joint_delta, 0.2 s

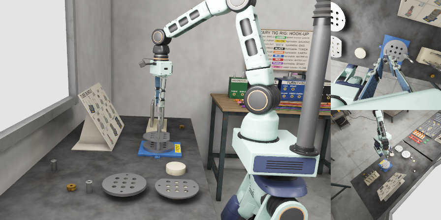R joints 37 13 7 105 -1 62 -58, 409 -219 1099, 0 1 -100, 50 -87 0, 21. Torso joints 398. Base. Camera 372 1029 1360, 1 -97 -23, -100 -2 4

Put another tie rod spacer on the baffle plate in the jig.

R500504498506498490499480 B500500500
